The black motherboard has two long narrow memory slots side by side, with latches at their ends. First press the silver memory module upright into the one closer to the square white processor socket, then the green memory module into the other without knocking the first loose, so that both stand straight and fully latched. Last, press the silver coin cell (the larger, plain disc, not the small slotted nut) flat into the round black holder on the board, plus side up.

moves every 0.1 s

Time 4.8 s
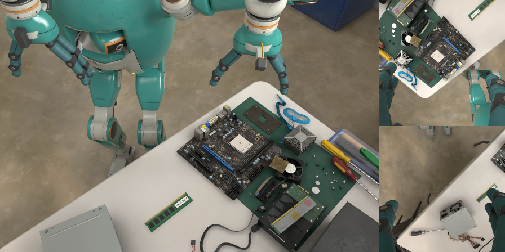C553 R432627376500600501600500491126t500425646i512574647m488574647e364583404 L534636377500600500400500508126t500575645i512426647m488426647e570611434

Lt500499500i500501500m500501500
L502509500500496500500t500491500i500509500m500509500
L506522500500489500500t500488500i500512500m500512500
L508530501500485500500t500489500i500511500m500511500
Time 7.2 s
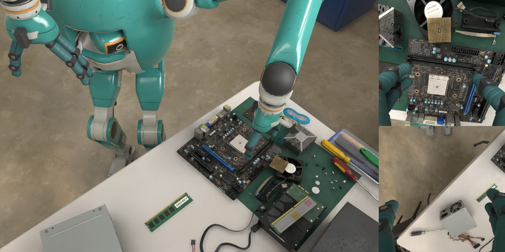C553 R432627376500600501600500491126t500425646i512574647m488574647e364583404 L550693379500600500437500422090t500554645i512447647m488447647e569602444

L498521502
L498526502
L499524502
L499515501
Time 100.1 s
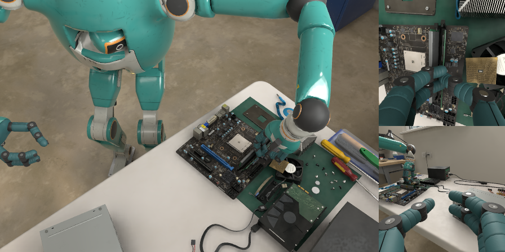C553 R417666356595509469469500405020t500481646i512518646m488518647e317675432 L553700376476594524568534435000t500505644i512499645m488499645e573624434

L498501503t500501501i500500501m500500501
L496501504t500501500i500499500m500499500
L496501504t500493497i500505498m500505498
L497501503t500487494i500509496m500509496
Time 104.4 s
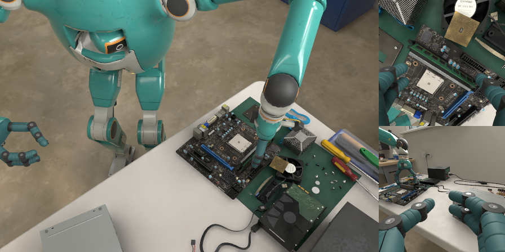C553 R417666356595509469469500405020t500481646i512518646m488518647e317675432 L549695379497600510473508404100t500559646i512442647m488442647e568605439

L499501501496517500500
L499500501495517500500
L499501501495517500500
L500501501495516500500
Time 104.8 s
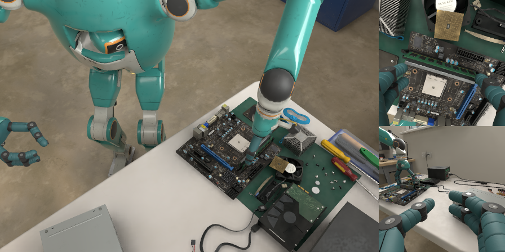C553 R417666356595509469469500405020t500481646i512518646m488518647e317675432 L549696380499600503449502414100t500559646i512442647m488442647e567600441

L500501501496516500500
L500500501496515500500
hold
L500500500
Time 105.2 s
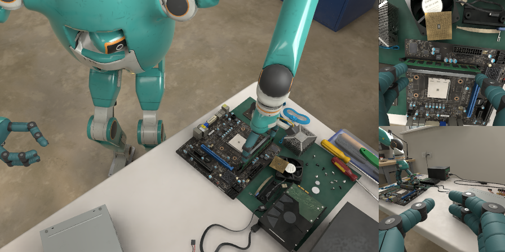C553 R417666356595509469469500405020t500481646i512518646m488518647e317675432 L549696380499600498436498423100t500559646i512442647m488442647e565597442

L499500500500500500500
L500500500
L500500500t500501500i500499500m500499500
Lt500510498i500490499m500490499
Lt500526493i500475494m500474494
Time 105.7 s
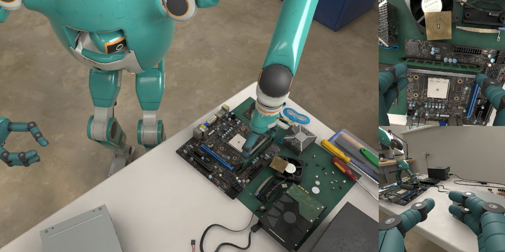C553 R417666356595509469469500405020t500481646i512518646m488518647e317675432 L549696380499600498436498423104t500561645i512440647m488440647e565597442

Lt500536485i500463486m500463486
Lt500532483i500466483m500466483
Li500478487
Lt500510492
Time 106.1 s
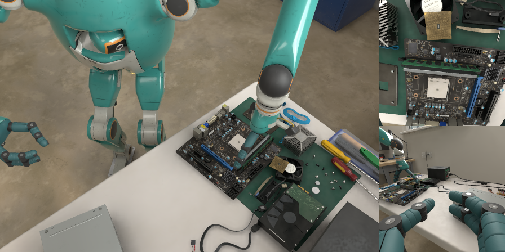C553 R417666356595509469469500405020t500481646i512518646m488518647e317675432 L549696380499600498436498423126t500598630i512401631m488401631e565597442

Lt500504496
Li500499499
L500502500t500495503i500506503m500506503
L500509500t500495504
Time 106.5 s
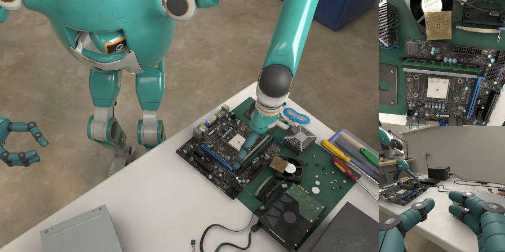C553 R417666356595509469469500405020t500481646i512518646m488518647e317675432 L549696380499600498436498423126t500601626i512399630m488400630e565598442

L500515500t500495504i500505503m500506503
L500517500t500496504i500504502m500503501
L500514499t500499501m500502501
L500508500t500501500i500501501m500499500
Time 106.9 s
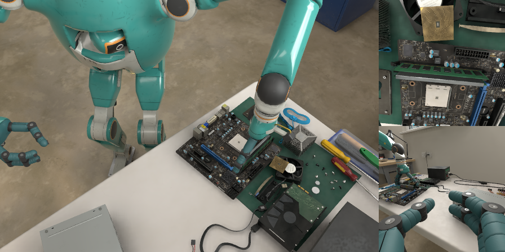C553 R417666356595509469469500405020t500481646i512518646m488518647e317675432 L549703380499600499436498423126t500595631i512406634m488408634e568602440

Lt500499501i500501500
Lm500499500
hold
L501502500i500499500
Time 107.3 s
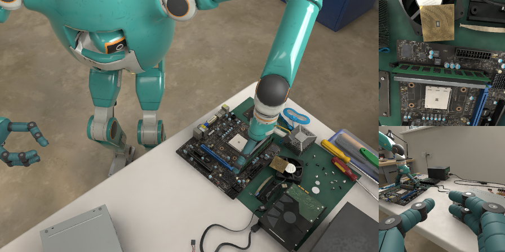C553 R417666356595509469469500405020t500481646i512518646m488518647e317674432 L549703380499600498436498423126t500595632i512409635m488406634e568603440

L501506499
L501509499
L501511499500501500500
L500510499
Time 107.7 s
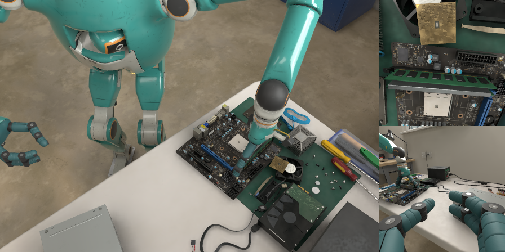C553 R417666356595509469469500405020t500481646i512518646m488518647e317675432 L549708379499600499435498424126t500595632i512407634m488407634e569606439

L500505499
hold
Lt500499501
hold
Lt500494504i500505503m500505503
Lt500488509i500511507m500511507
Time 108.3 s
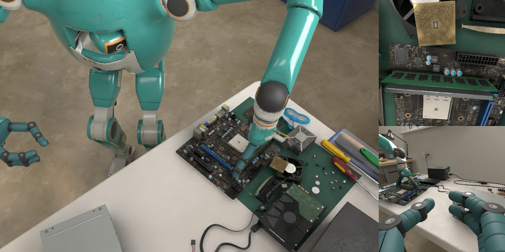C553 R417666356595509469469500405020t500481646i512518646m488518647e317675432 L549708379499600498435498424126t500594633i512407635m488407635e569607439

Lt500488509i500511507m500511507
Lt500488508i500506504m500513508
Lt500497502i500502501m500499500
Lt500493503i500505503m500501500
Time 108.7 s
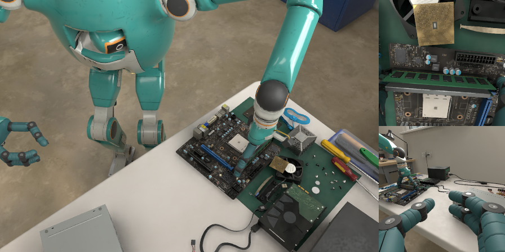C553 R416666356595509469469500405020t500481646i512518646m488518647e317675432 L549707379499600498435497424126t500588638i512411638m488418642e569606439

Lt500489505i500509505m500503501
Lt500486506i500511505m500507502
Lt500488506i500511505m500505502
Lt500493504i500507503m500501500
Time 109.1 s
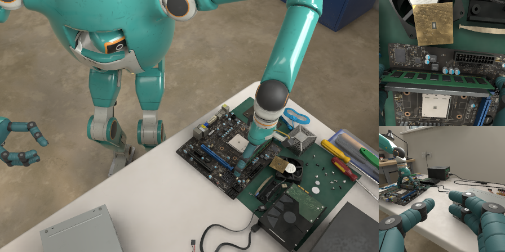C553 R416666356595509469469500405020t500481646i512518646m488518647e317675432 L549707379499600497435497424126t500586639i512415639m488421642e569606439

L501503502t500494503i500504502m500498499
Lt500494503
L501502501
L501501501
L501500501i500503502
hold
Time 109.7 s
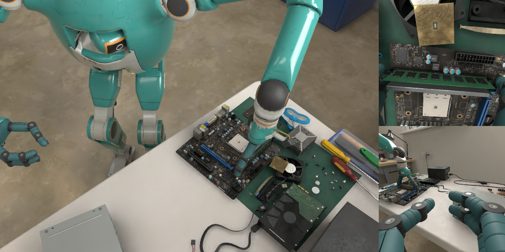C553 R417666356595509469469500405020t500481646i512518646m488518647e317675432 L549707379499600498435498424126t500586639i512415640m488420642e569606439

L501500501i500503502
L500500501t500494503i500504502m500501501
L500500501
hold
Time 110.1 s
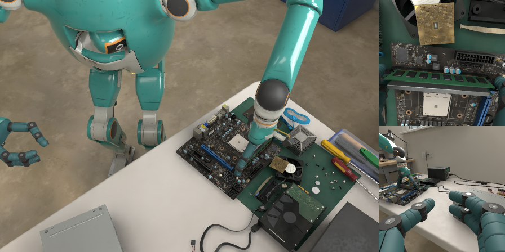C553 R417666356595509469469500405020t500481646i512518646m488518647e317675432 L549707379499600498435498424126t500585639i512416640m488420642e569606439

Lt500493503i500504502m500501501
L501501500500500500500t500493504i500505503m500502501
Lt500492504i500506503m500503501
Lt500491504i500507503m500503501
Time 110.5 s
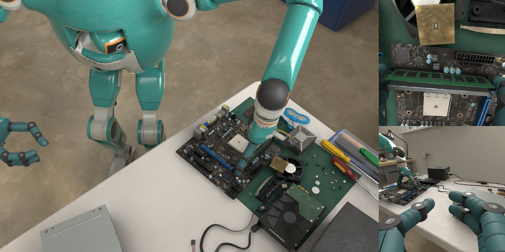C553 R416666356595509469469500405020t500481646i512518646m488518647e317674432 L549707379499600498435497424126t500582641i512416640m488422643e569605439

Lt500491504i500509504m500504502
Lt500487506i500513506m500507504
Lt500486506m500508503
Lt500486506i500514507m500506503
Li500515507
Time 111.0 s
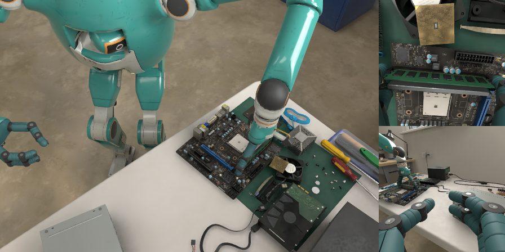C553 R416666356595509469469500405020t500481646i512518646m488518647e317675432 L549706379499600498435498424126t500582641i512417641m488427646e569605439

L500500500t500486506m500503501
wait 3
Lt500490504i500512505m500500501
L501502500t500497501i500504502m500500501
Lt500501500i500499500m500499500
L500502501t500502499i500498499m500498500
Lt500503498i500497498m500496499
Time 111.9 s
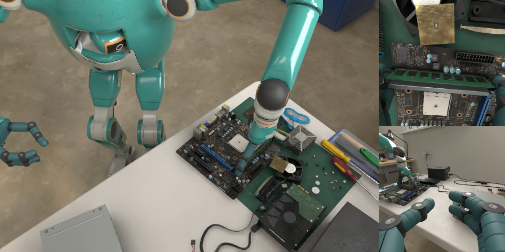C553 R416666356595509469469500405020t500481646i512518646m488518647e317675432 L549706379499600498436498424126t500583641i512415641m488428647e569605439

Lt500504497i500496497m500495498
Lt500512491i500489492m500481488
Lt500510492i500491493m500477484
Lt500506495i500496496m500480485
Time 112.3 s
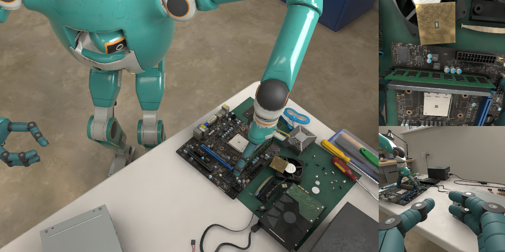C553 R417666356595509469469500405020t500481646i512518646m488518647e317675432 L549707379499600498435498424126t500593634i512406635m488413639e569606439

Lm500492494
Lm500499500
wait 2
Lm500501500
hold
L500499500
L500498500
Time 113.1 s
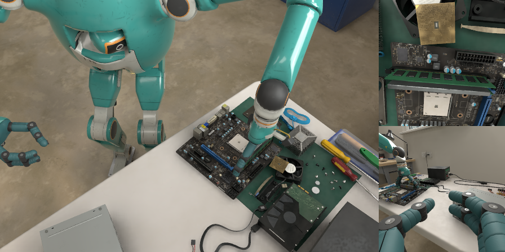C553 R417666356595509469469500405020t500481646i512518646m488518647e317675432 L549707379499600498435498424126t500594632i512407634m488408634e569605439

L500493500
L500486500
L500477500
L500472500
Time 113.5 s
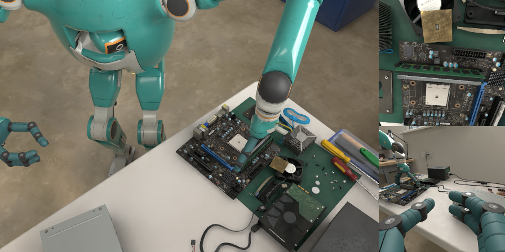C553 R417666356595509469469500405020t500481646i512518646m488518647e317675432 L549699379499600498435498424126t500594632i512407634m488408634e567600441

L500481500
hold
L500500500
hold
Lm500499500
Lt500497502i500503502m500502502
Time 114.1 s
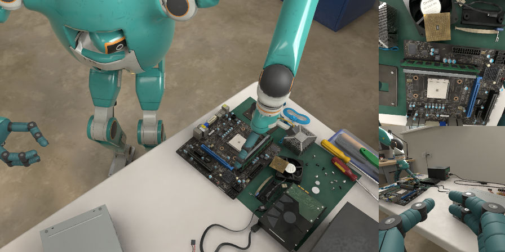C553 R417666356595509469469500405020t500481646i512518646m488518647e317675432 L549696379499600498435498424126t500594632i512407634m488408634e565597442

Lt500491507i500509507m500508507
Lt500485510i500515510m500515510
Lt500484510i500516510m500516510
Lt500489507i500512507m500512507
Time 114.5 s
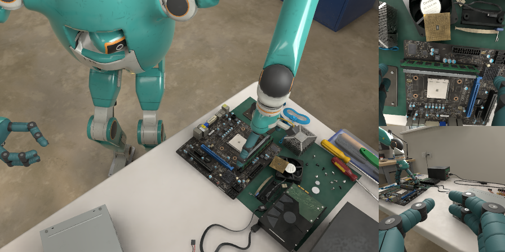C553 R417666356595509469469500405020t500481646i512518646m488518647e317675432 L549696379499600498435498424126t500581642i512419643m488419643e565597442

Lt500494504
hold
hold
L505496497500505500500t500495500i500505500m500505500
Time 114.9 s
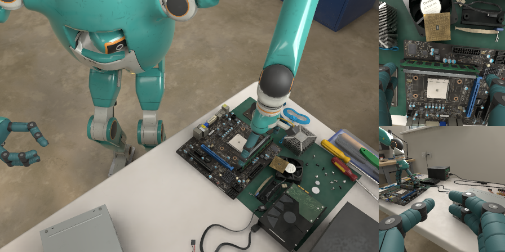C553 R417666356595509469469500405020t500481646i512518646m488518647e317675432 L549696379499600498435498424126t500575646i512426646m488425647e565597442

L509492493500510500500t500488500i500513500m500513500
L511491492500512500500i500512500
L510492492500513499500t500490500i500512500m500511500
L510492492500513499500t500493500i500512500m500511500
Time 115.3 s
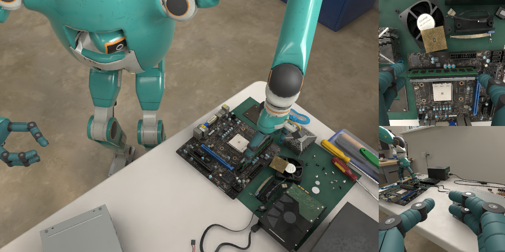C553 R417666356595509469469500405020t500481646i512518646m488518647e317675432 L553692376499600498423498436107t500563646i512439647m488439647e566598442

L511493492500512500500t500494500i500512500m500511500
L511494493500512500500t500495500i500512500m500511500
L510495492500512500500t500494499i500512496m500511498
L510496492500512500500t500493500i500512492m500511494
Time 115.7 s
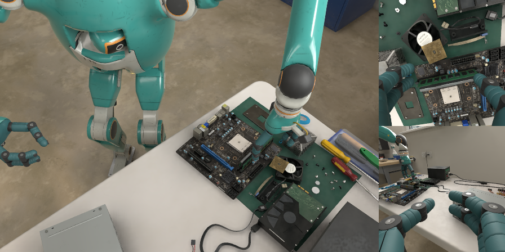C553 R417666356595509469469500405020t500481646i512518646m488518647e317675432 L558690373499600498413498451085t500556646i512454646m488452647e567600442

L511497492500512499500t500492500i500513486m500512489
L511498492500512499500t500491499i500512488m500513486
L511499493500512500500t500490495i500511492m500511489
L510499492500512500500t500490491i500509496m500511494
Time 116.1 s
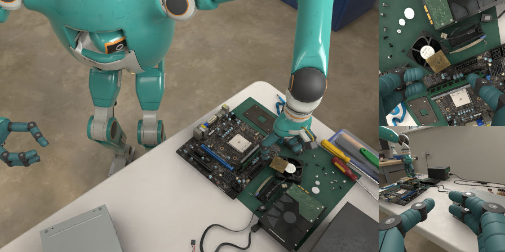C553 R417666356595509469469500405020t500481646i512518646m488518647e317675432 L563689370499600499405499468058t500545644i512470632m488469633e568604440

L510499492500512500500t500490488i500502499m500503498
L511499492500513499500t500489488i500503500m500505500
L511500492500513499500t500490492i500502500m500503500
L510500492500512500500t500492496
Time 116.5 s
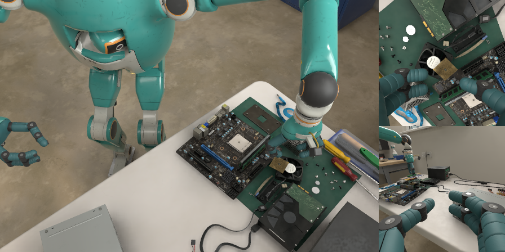C553 R417666356595509469469500405020t500481646i512518646m488518647e317675432 L567688366499600499401499487039t500531630i512475631m488475631e570609438

L510500493500512500500t500494499
L511500493500512499500t500502503i500504499m500504499
L511500492500512499500t500498500i500501500m500500499
L510501492500512500500i500499500m500499500
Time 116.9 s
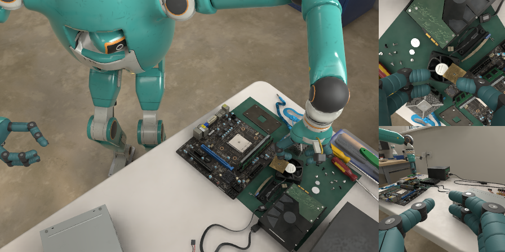C553 R417666356595509469469500405020t500481646i512518646m488518647e317674432 L572688363500600500400500505033t500528631i512478630m488478630e571615436

L510502492500512500500i500498500
L511502492500512499500
L511502492500512499500
L510504492500512500500
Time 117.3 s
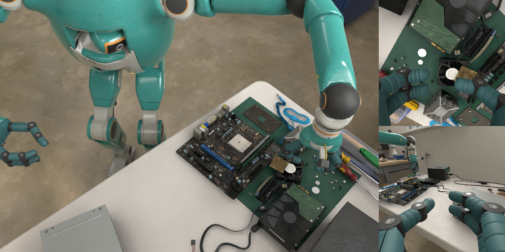C553 R417666356595509469469500405020t500481646i512518646m488518647e317674432 L577689359500600500403500524032t500525629i512476630m488476630e572621433

L510506492500512500500
L511508492500512499500
L511510492499512499500
L511513493500512500500
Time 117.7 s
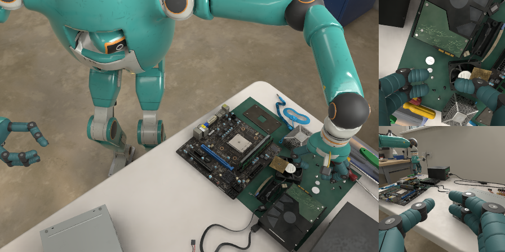C553 R417666356595509469469500405020t500481646i512518646m488518647e317674432 L581693356500600500409500541032t500525629i512476630m488476631e572627430

L511515493500512500500
L511516492500512500500
L510515492500512499500
L506510495
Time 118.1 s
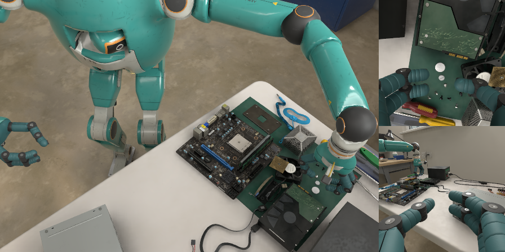C553 R417666356595509469469500405020t500481646i512518646m488518647e317674432 L586699353500600500418500557032t500525629i512476630m488476631e570635425

hold
L500500500499500500500
hold
hold
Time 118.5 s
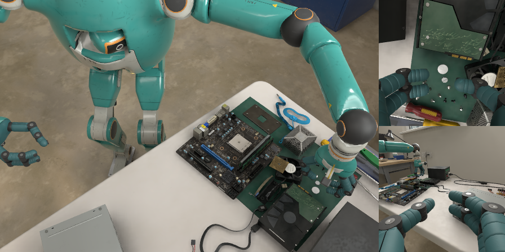C553 R416666356595509469469500405020t500481646i512518646m488518647e317674432 L586700352500600500419500559032t500525629i512476630m488476631e570635425

L500509500
L500518501
L499522501
L499520501
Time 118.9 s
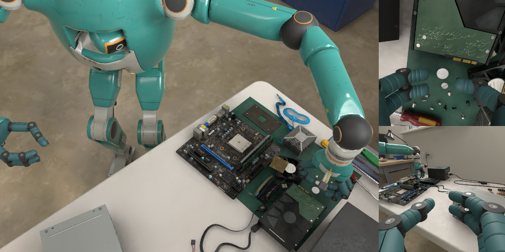C553 R417666356595509469469500405020t500481646i512518646m488518647e317675432 L586706353500600500419500558032t500525629i512476630m488476631e570638425

L500512501
L500504500
hold
Lt500500501
L500504500
